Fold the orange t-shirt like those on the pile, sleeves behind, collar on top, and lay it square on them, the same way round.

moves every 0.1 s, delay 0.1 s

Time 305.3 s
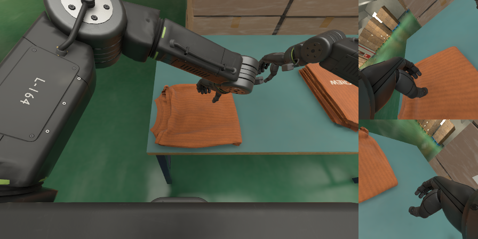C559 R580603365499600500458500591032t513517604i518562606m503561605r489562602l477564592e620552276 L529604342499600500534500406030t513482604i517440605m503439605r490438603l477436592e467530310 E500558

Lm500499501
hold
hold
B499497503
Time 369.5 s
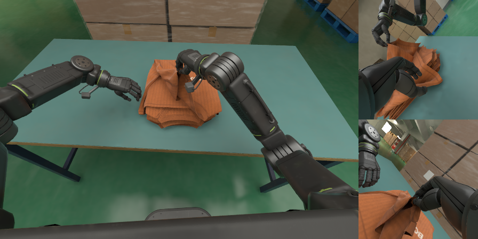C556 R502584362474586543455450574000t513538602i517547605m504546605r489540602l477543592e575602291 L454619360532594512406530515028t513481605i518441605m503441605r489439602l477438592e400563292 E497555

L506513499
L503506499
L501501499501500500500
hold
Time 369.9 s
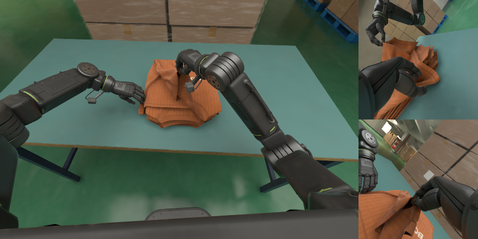C556 R502584362474586543455450574000t513538602i517547605m504546605r489540602l477543592e575602291 L456624361533593514407531517028t513481605i518441605m503441605r489439602l477438592e402569293 E497555

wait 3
L501500499
L502501499
L503503500
L503505500
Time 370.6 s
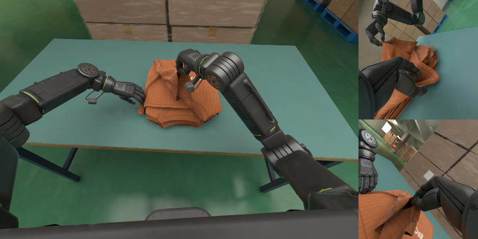C556 R502584362474586543455450574000t513538602i517547605m504546605r489540602l477543592e575602291 L457624361533593515406531518028t513481605i518441605m503441605r489439602l477438592e402569293 E497555

L503506500
L502506499
L501506499
L501506499
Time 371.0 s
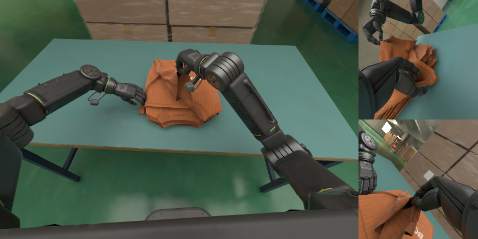C556 R502584362474586543455450574000t513538602i517547605m504546605r489540602l477543592e575602291 L457626361533593515407531518028t513481605i518441605m503441605r489439602l477438592e403570293 E497555

L501506499
L501506499
L501507499m500499500
L501507499
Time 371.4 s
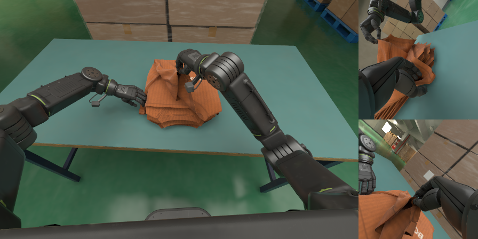C556 R502584362474586543455450574000t513538602i517547605m504546605r489540602l477543592e575602291 L457629361534593515407531518028t513481605i518441605m503441605r489439602l477438592e404571293 E497555

L501506499
L502505499
Lm500498500
hold
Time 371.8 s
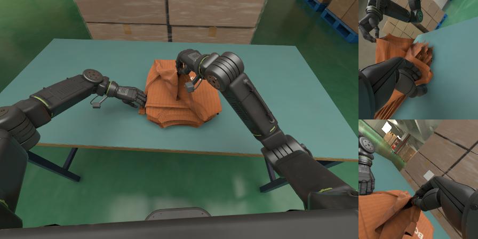C556 R503584362474586543455450574000t513538602i517547605m504546605r489540602l477543592e575602291 L457631361534593515407531518028t513481605i518441605m503441605r489440602l477438592e405573294 E497555

L501500499
Lm500498501
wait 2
L502500499t500499500m499500500r500504500l500504500
L503501499t500492498i500504499m500502499r500506500l500506500
Lt500498500i500502500m500503500r500501500l500502500
L503501499t500496500i500504500m500504500r500504500l500505500
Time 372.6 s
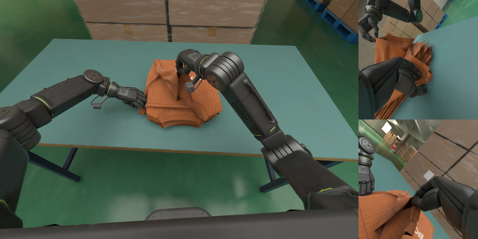C556 R502584362474586543455450574000t513538602i517547605m504546605r489540602l477543592e575602291 L458631361534593515407531518025t513479604i518441605m503441605r489443602l476441592e405573294 E497555

L503501499i500503501m500504501r500504500
L503501499t500497500i500504500m500505500l500505500
L503501499t500497500i500505500m500505500r500504500l501504500
L503501499t500497500i500506500m500505500r500504500l501505500
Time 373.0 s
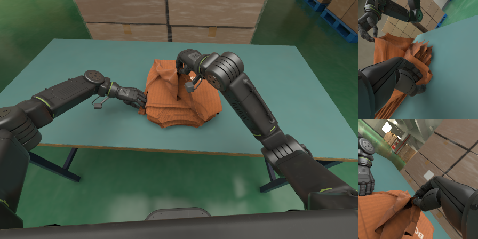C556 R502584362474586543455450574000t513538602i517547605m504546605r489540602l477543592e575602291 L458632361534593515407531518017t513475604i518446606m503447605r489447602l476446592e406573294 E497555

L503501499t500497500i500505500m500505500r500504500l500505500
L503502499t500497500i500506500m500505500r500504500l500505500
Lt500497501i500506500m500505500r500504500l500505500
Lt500497501i500506500m500505500r500505500l500505500
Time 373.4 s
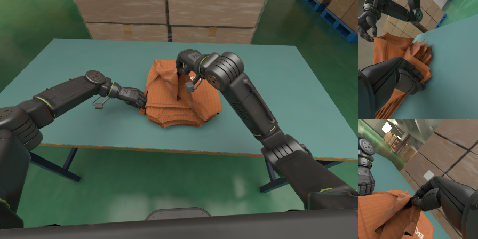C556 R502584362474586543455450574000t513538602i517547605m504546605r489540602l477543592e575602291 L459632361534593515407531518006t512472604i518452606m503453605r489452602l477452592e406574294 E497555

Lt501496501i500507499m500505500r500505500l500506500
Lt501494500i500507498m500506500r500505500l500505500
Lt501493500r500505500
Lt501492499m500504499r501504500
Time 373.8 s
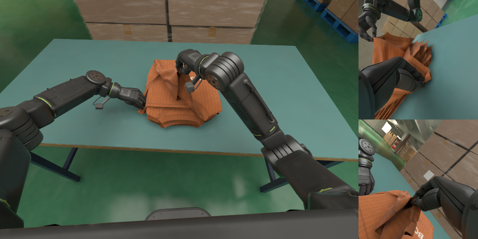C556 R502584362474586543455450574000t513538602i517547605m504546605r489540602l477543592e575602292 L459632361533593515406531518000t512469605i519457606m503458606r489458602l476459592e406574294 E497555

Lt502481493i498511496m501507497
Lt505467483i497518491m501510494
Lt506462476i496522488m502512493r500501500
Lt505472484i497518491m501510494
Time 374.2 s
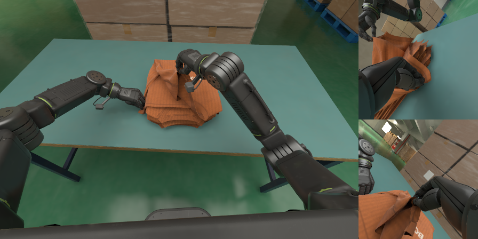C556 R502584362474586543455450574000t513538602i517547605m504546605r489540602l477543592e575602291 L459633361533593515406531518000t512461604i518460605m504461606r490461602l477460592e406574294 E497555

Lt504481491i498512494m500508496
Lt503485494i498509496m501506497
hold
L500499498
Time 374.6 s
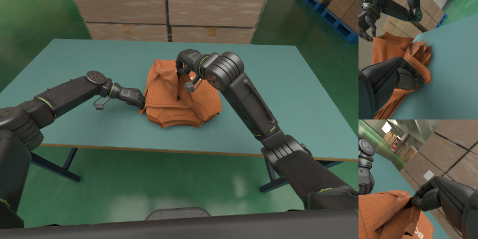C556 R502584362474586543455450574000t513538602i517547605m504546605r489540602l477543592e575602291 L459632361533593515406531518000t511460604i519462604m503461606r490462602l477460592e406574294 E497555

Lt503485493i496507496
hold
L500499499
hold
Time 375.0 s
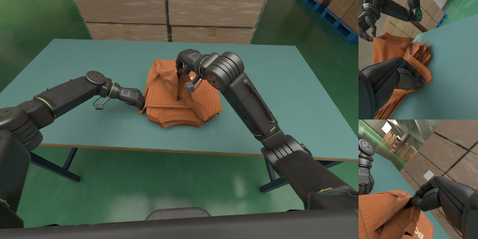C556 R502584362474586543455450574000t513538602i517547605m504546605r489540602l477543592e575602291 L459632361533593515406531518000t512460604i520463604m503461606r490462602l477460592e406574294 E497555

hold
L499498499499499501500
L498497499498498503500t502489495i497505497m501504497r500499500l500499500
L498496498497497505500t501501499i498497500m500496499r500493500l500494500
L498495498496497505500t501503500i498496501m500497499r500496500l500497500
L498495498496497505500t501510501i500491501m500492500r500491501l500492500
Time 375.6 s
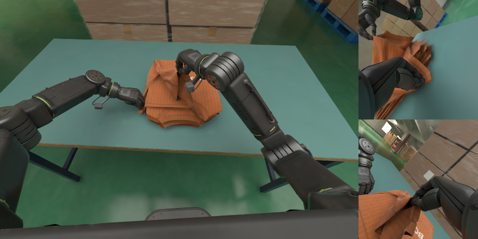C556 R502584362474586543455450574000t513538602i517547605m504546605r489540602l477543592e575602291 L458632361531594514405529515000t511459603i519461604m504459606r490460602l477459592e405573294 E497555

L497496499496497505500t502508502i500494501m500497500r500496500l500496500
L497496499496497506500t502513502i501489501m500492500r500493500l500491500
L497496499496497506500t502507502i500495501m500498500r500498500l500496500
L498496498496497505500t500508501i499492501m500493500r500493500l500493500
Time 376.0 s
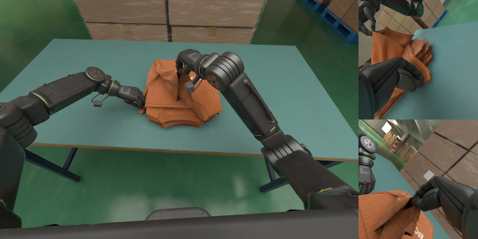C556 R502584362474586543455450574000t513538602i517547605m504546605r489540602l477543592e575602291 L457631361524597510403523510001t512467604i518454605m503453605r490453602l477451592e405570294 E497555

L498495499497497505500t500503500i499498500m500498500r500497500l500498500
L498495499497497505500t500507500i499493500m500493500r500493500l500493500
L498496499497497505500t500510500i500490500m500490500r500491500l500491500
L498497499498498504500i500491500r500491500
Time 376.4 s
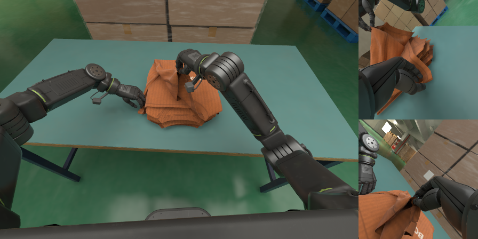C556 R502584362474586543455450574000t513538602i517547605m504546605r489540602l477543592e575602291 L456630360518598506402517506014t512474605i518447605m503447605r490447602l476445592e404568295 E497555

Ll501495500
hold
Ll500499500
hold
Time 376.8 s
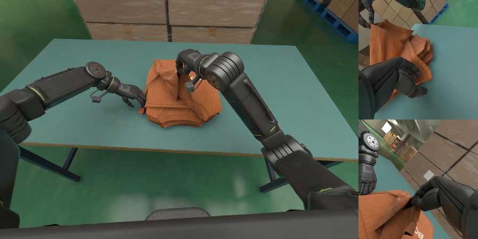C556 R502584362474586543455450574000t513538602i517547605m504546605r489540602l477543592e575602291 L455629360514599505401514504032t512483605i518438605m503438605r490438602l477437592e404566295 E497555

L501499498m500501500
L502499497499500501500
L503500496498499502500t501499500i500501500r500501500l500501500e503495504
L504501495497499502500
L504501496497499503500
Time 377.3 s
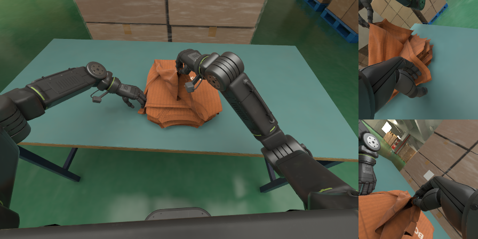C556 R502584362474586543455450574000t513538602i517547605m504546605r489540602l477543592e575602291 L456629360513599504401513503031t512483605i518439605m503439605r490438602l477437592e404566295 E497555

L503502496497499503500
L503503496498499503500
L502505497498499502500
L501499499500500500500
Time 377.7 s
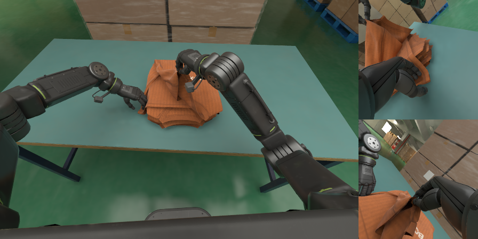C556 R502584362474586543455450574000t513538602i517547605m504546605r489540602l477543592e575602291 L456630359510599500401510501030t513482605i518439605m503440605r490439602l477437592e405565296 E497555

L501498499500500501500
hold
L501498499500500501500
hold
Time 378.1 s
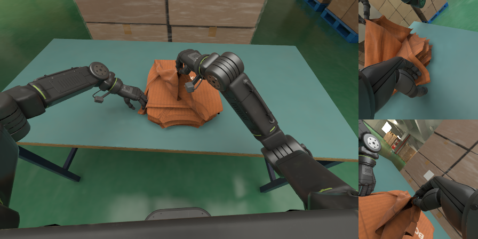C556 R502584362474586543455450574000t513538602i517547605m504546605r489540602l477543592e575602291 L456630359510600500400510501030t513482605i518439605m503440605r490439602l477437592e405564296 E497555

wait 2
L500501497499500501500
L499502497
L498503497
L498504498500500500500
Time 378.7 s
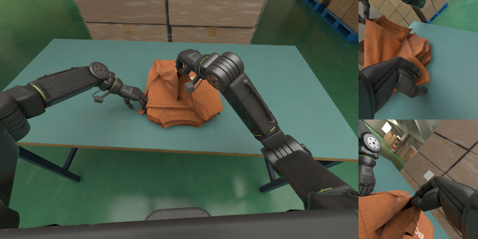C556 R502584362474586543455450574000t513538602i517547605m504546605r489540602l477543592e575602291 L456630358509600499400509501030t513482605i518439605m503440605r490439602l477437592e405564296 E497555

L499505498
L500505498
hold
L501501499
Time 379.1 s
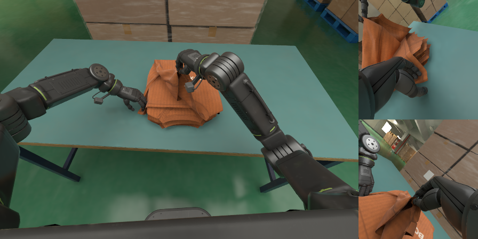C556 R502584362474586543455450574000t513538602i517547605m504546605r489540602l477543592e575602291 L455632358509600499400509501030t513482605i518439605m503439605r490439602l477437592e405565296 E497555

L501500499
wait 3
L501501499
Lt499499499
L501502499
Lm500501500
hold
Lt500499500i500501500r500504500l500504500
Lt500493499i500504499m500502499r500506500l500506500
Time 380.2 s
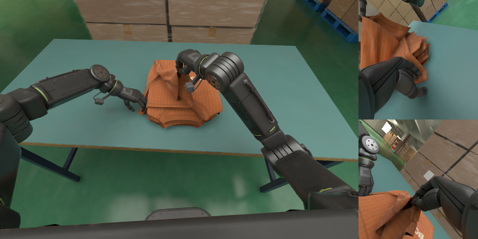C556 R502584362474586543455450574000t513538602i517547605m504546605r489540602l477543592e575602292 L455633358509600499400509501030t513482604i518439605m503440605r490439602l477437592e405566296 E497555

Lt501485497i500509498m500504499r500506500
Lt502477494i500512497m500506498l500503500
Lt502483495m500505499r500503500l500503500
L500500499t499511503i500493502m500497501r500496500l500496500
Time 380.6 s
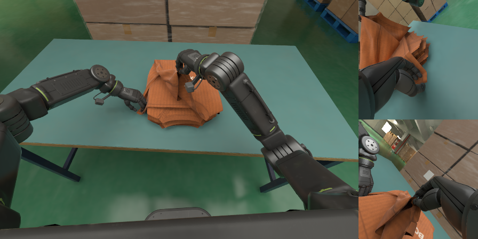C556 R502584362474586543455450574000t513538602i517547605m504546605r489540602l477543592e575602291 L456633358509600499400509501010t514469601i518448604m503444604r490445602l476443592e405566296 E497555

L500501499t498516505i500492503m500497502r500497500l500497500
Li500492502m500496502
Lt500502501i500499500m500499500r500505500l500505500
L500502499t500504501i500501500m500502500r500502500l501502500
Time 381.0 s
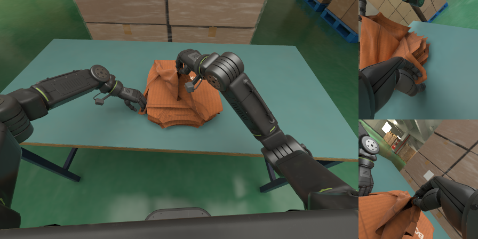C556 R502584362474586543455449574000t513538602i517547605m504546605r489540602l477543592e575602292 L456633358509600499400509501018t513473603i518443605m503443605r490443602l476441592e405566296 E497555

Lt500502501i500501500m500501500r500504500l501504500
Lt500495499i500504499m500502500r500503500l500503500
Lt501486496i500508498m500504499
Lt502478491i500512496m500506498
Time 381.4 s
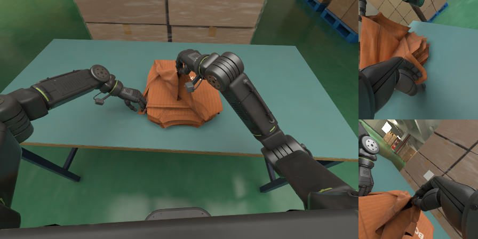C556 R502584362474586543455450574000t513538602i517547605m504546605r489540602l477543592e575602292 L456633358509600499400509501016t513473603i518444605m503444605r490447603l477445592e405566296 E497555

Lt502483493m500505498r500502499l500501500
Lt500498500i500503500m500502500r500503499l500502500
L500501498t499518506i500494502m500497502r500497500l500497500
Li500494503m500496503r500496500
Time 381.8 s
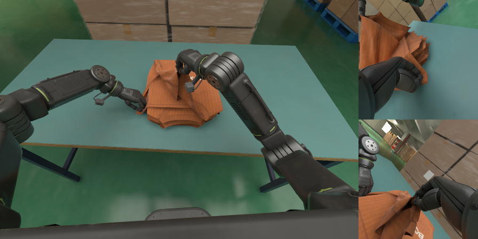C556 R502584362474586543455450574000t513538602i517547605m504546605r489540602l477543592e575602291 L456633358509600499400509501000t514457598i518451603m503449603r490449602l476448592e405566296 E497555

L500502499t499512504i500496502m500499502r500498500l501498500
Lt499507503i500497502m500499502
L500503499t500504502i500499501m500499501r500505500l500504500
Lt500494498i500505498m500502499r500507500l500507500
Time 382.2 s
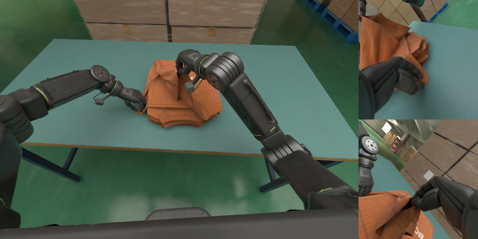C556 R502584362474586543455449574000t513538602i517547605m504546605r489540602l477543592e575602292 L456633358510600499400510501007t513469603i518449605m503448605r489446602l477445592e405566296 E497555

L500503499t501486495i499510497m500505498r500507500
L500502499t501488495l500504499
Lt502486494i500509497m500504499
Lm500503499r500502500l500502500
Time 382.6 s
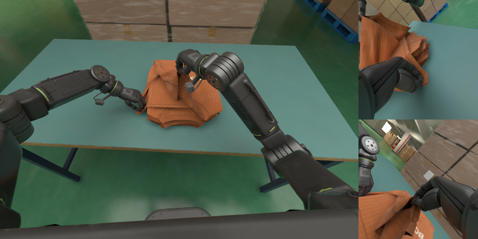C556 R502584362474586543455450574000t513538602i517547605m504546605r489540602l477543592e575602292 L456633358510600499400510501000t513461601i517454604m503452603r489454602l477452592e405566296 E497555

L500502499t503485493i500511495m500504499
Lt503487493i499511495r500502500l500502500
Lt503489495i498510496r500502500l500502500
L500499499t500509504i499498501m500497502r500499500l500499500
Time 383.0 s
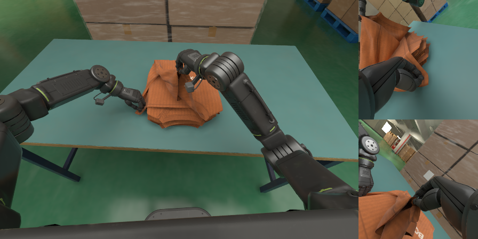C556 R502584362474586543455450574000t513538602i517547605m504546605r489540602l477543592e575602291 L456633358510600499400510501000t512457600i519455604m503454603r489456602l477454592e405566296 E497555

Lt501501501i499502499m500499501r500501500l501500500
Lt503491496i499508497m501502499l500501500
Lt503485493i499510496m501504498
Ll500501500
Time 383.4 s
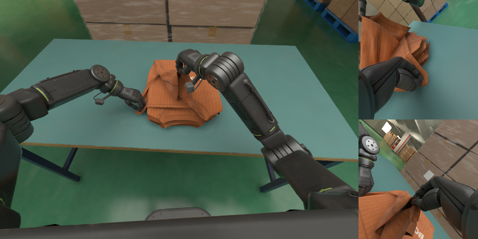C556 R502584362474586543455450574000t513538602i517547605m504546605r489540602l477543592e575602291 L456633358509600499400509501000t512458601i517454604m504454604r489456602l477455592e405566296 E497555

Lt501511504i500499501m500499502r500496500l500496500
L500498499500500499500t501514504i500496501m499496502r500493500l500494500
L498494500500500497500m499495502l500495500
L496489501501500494500t500509501i500494500m499492501r500494500l500494500
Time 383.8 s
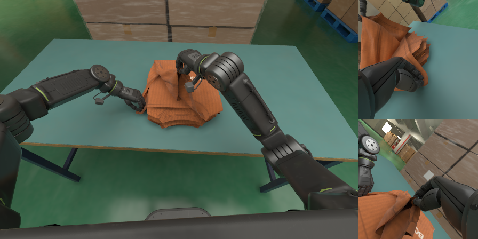C556 R502584362474586543455450574000t513538602i517547605m504546605r489540602l477543592e575602291 L456633358510599499401510501002t513467604i517451605m503452605r489452602l477451592e405566296 E497555

L493484502502499491500t500505500i500496500m500494500r500496500l500495500
L491481502503499487500t500505500m500497499r500496500l500495500
L489482503505499484500t500504500i500497500m501498499r500497500l500496500
L488485504507499483500t500505500i500496500m500497500r500495500l500495500
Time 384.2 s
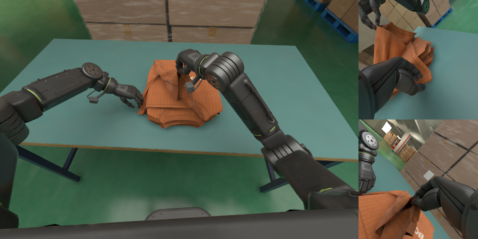C556 R502584362474586543455450574000t513538602i517547605m504546605r489540602l477543592e575602291 L454627359521598502402521501015t513474604i517447605m503446605r489446602l477445592e403567294 E497555

L488488506507499482500m500497500
L490491507508499482500t500505500i500496500m500496500r500496500l500496500
L491495508507499482500i500497500r500497500l500497500
L493498509507499482500t500505500i500496500m500496500r500496500l500496500
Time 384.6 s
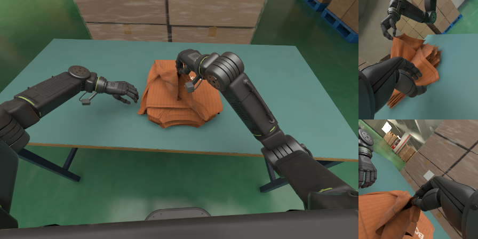C556 R502584362474586543455450574000t513538602i517547605m504546605r489540602l477543592e575602291 L450623362542590510409542502024t512479604i517442605m503442605r489442602l477440592e401571291 E497555

L494500510507499482500
L496502509507499483500t500503500i500497500m500497500r500497500l500497500
L498503506506499486500e524510512
L499502504504499491500e518502511
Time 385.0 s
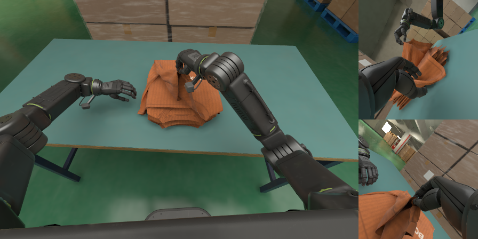C556 R502584362474586543455450574000t513538602i517547605m504546605r489540602l477543592e575602291 L448623366560578517420560506032t512483604i517438605m503438605r489438602l477436592e406577292 E497555

L500500502503499495500e511497508
hold
hold
hold
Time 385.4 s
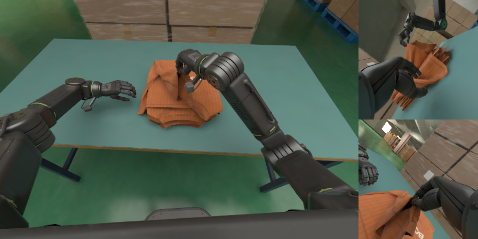C556 R502584362474586543455450574000t513538602i517547605m504546605r489540602l477543592e575602291 L448623367565574521424565507033t512483604i517438605m503437605r489437602l477436592e410578295 E497555

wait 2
L504495501500500502500
L508492504501499503500r500501500l500501500
L513489507502498505500t501495500i500503500m500501500e497498500
L516488509503498507500t500498500i500502500m500502500r500502500l500502500e497497499
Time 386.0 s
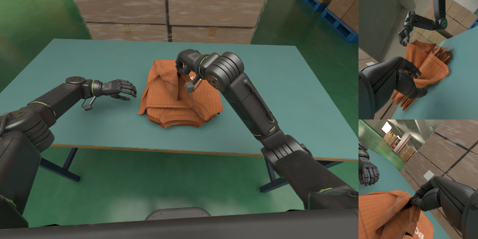C556 R502584362474586543455450574000t513538602i517547605m504546605r489540602l477543592e575602291 L449622368563575521423563507033t512484604i517438605m503437605r489437602l476436592e410577295 E497555

L517489509503497508500t501495500i500503500e497498499
L517491508503497508500t500500501i500501500m500502500r500502500
L515494506503497508500t500498500i500502500m500501500
L514497504504497508500t500502500i501500500m500501500
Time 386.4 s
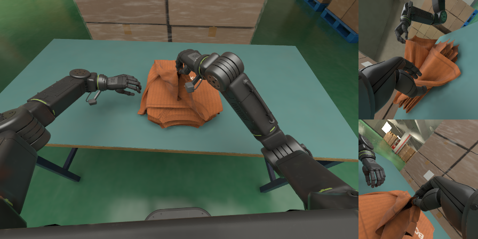C556 R502584362474586543455450574000t513538602i517547605m504546605r489540602l477543592e575602291 L454620371556579525417556506027t513479604i517441605m503439605r489439602l476437592e408576294 E497555

L512503503504497507500t500501500i500499500e499504497
L510510501503498505500i500499500e505511499
L507516500502499503500e510515500
L504518500501499502500
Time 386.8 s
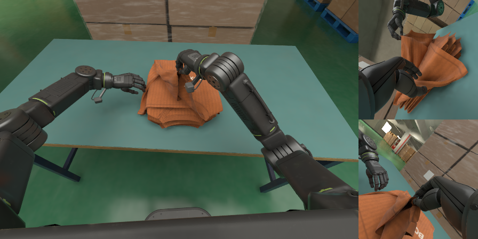C556 R502584362474586543455450574000t513538602i517547605m504546605r489540602l477543592e575602291 L458620373548583530413549506028t513481604i518440605m503440605r489440602l476438592e407576294 E497555

L503519499
L501518499
L501516498
L500512498
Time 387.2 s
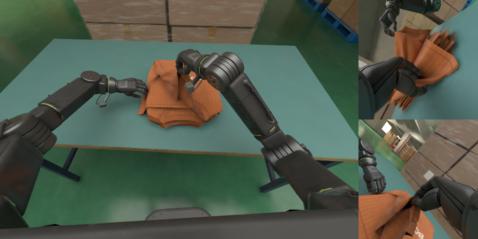C556 R502584362474586543455450574000t513538602i517547605m504546605r489540602l477543592e575602291 L459627374546583531412547505028t513481605i518440605m503440605r489440602l476438592e410580294 E497555

L500507498
hold
L501500499
hold
